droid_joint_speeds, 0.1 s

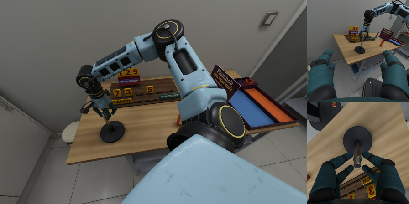R joints -63 140 52 100 -72 68 -141, 488 -199 974, 0 0 -100, 99 17 0, 20, tips 18 -18 131, 19 18 131, -19 18 131, -19 -18 131. L joints 9 54 10 100 -53 83 -143, 455 262 1114, 19 -95 -26, -95 -24 18, 112, tips 19 66 131, 19 -66 131, -19 -66 131, -19 66 131. Torso joints 727. Base. Head -54 47. Camera 100 -64 1427, 40 -55 -73, -81 -59 0

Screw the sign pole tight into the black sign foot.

[0.03, 0.01, -0.03, 0.00, 0.02, -0.02, 0.00, 0.82, 0.000, 0.000, 0.000, 0.000, 0.000, 0.000, 0.000, 0.000, 0.000, 0.000, 0.000, 0.000, 0.00, 0.00, 0.00, 0.00, 0.00, 0.00, 0.00, 0.00, 0.000, 0.000, 0.000, 0.000, 0.000, 0.000, 0.000, 0.000, 0.000, 0.000, 0.000, 0.000, 0.000, 0.000, 0.000, 0.00, 0.00, 0.00]
